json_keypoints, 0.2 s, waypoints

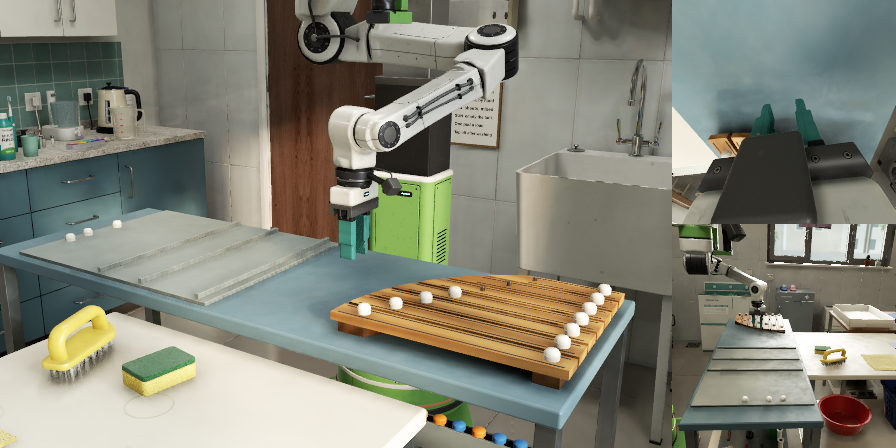R 599 230 77, 0 0 -100, -100 1 0, 33. Base. Camera 1669 876 470, -81 -52 -27, -54 84 0
{"arm": {"points": [598.4, 229.1, 197.2, 625.1, 229.5, 77.2, 572.1, 229.8, 77.1]}, "base": [0.0, 0.0, 0.000]}

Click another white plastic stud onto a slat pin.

{"arm": {"points": [595.0, 173.0, 197.1, 621.2, 173.0, 77.0, 568.3, 173.3, 77.1]}, "base": [-0.1, 0.0, 0.000]}
